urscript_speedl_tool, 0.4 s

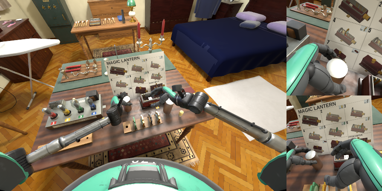R 44 434 325, -74 67 1, 2 1 100, 52, tips 15 13 124, 24 80 125, 6 80 125, -10 40 66, -21 39 60. L -123 538 399, 45 70 56, 78 0 -63, 74, tips 15 -2 125, 24 -91 126, 6 -91 125, -9 -40 66, -21 -39 60. Base. Head 0 50. Camera 643, -1 78 63, 100 1 0

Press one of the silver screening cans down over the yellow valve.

speedl(in_tool([0.000, 0.000, 0.000, 0.00, 0.00, 0.00]), a=5) # right
rq_move(116) # right
set_thumb([0.000, 0.000, 0.000]) # right
set_index([0.000, 0.000, 0.000]) # right
set_middle([0.000, 0.000, 0.000]) # right
set_ring([0.000, 0.000, 0.000]) # right
set_little([0.000, 0.000, 0.000]) # right
speedl(in_tool([0.000, 0.000, 0.000, 0.00, 0.00, 0.00]), a=5) # left
rq_move(86) # left
set_thumb([0.000, -0.014, 0.000]) # left
set_index([0.000, 0.014, 0.000]) # left
set_middle([0.000, 0.020, 0.000]) # left
set_ring([0.000, 0.000, 0.000]) # left
set_little([0.000, 0.000, 0.000]) # left
set_base([0.000, 0.000, 0.000])
set_head([0.00, 0.00])
